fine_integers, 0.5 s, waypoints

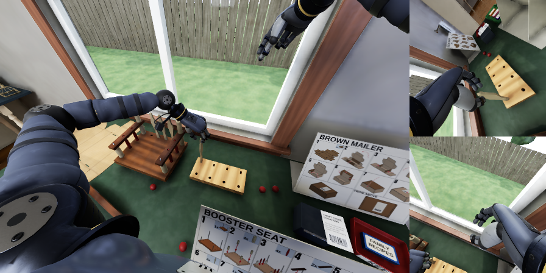R 645 71 552, -1 39 -92, 99 11 3, 26, tips 15 26 124, 24 67 125, 6 67 125, -10 40 66, -21 39 60. L 507 237 225, 20 -4 -98, -9 99 -6, 23, tips 15 -28 124, 24 -66 125, 6 -66 125, -10 -40 66, -21 -39 60. Base. Head 24 46. Camera 124 33 681, 64 29 -71, 41 -91 0
64537,7134,55151,-18794,-21216,-4191,2598,1486,2595,12413,2374,6668,12493,610,6716,12489,-987,4010,6602,-2147,3872,5999,50716,23707,22516,-1466,29348,-678,2289,1513,-2808,12440,2363,-6564,12538,593,-6629,12511,-978,-3977,6583,-2092,-3867,5981,0,0,0,4262,7956

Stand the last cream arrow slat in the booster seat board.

64563,7165,55130,-18794,-21213,-4187,2656,1495,2529,12380,2373,6674,12492,608,6757,12485,-992,4006,6592,-2123,3867,6006,51779,23410,16664,-1495,29456,-613,2307,1525,-2787,12443,2361,-6570,12537,591,-6634,12508,-982,-3986,6585,-2063,-3857,5981,-6,0,-5,4264,7956
